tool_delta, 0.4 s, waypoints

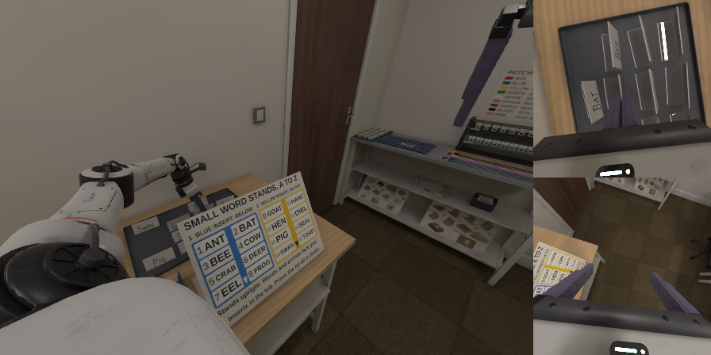R 348 66 259, 27 91 31, 75 0 -66, 128. L -277 551 678, 21 96 17, 62 0 -79, 2. Base. Camera 587, 0 50 87, 100 0 0

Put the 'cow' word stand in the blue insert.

R500500500 L508503441499500501498 B500500500
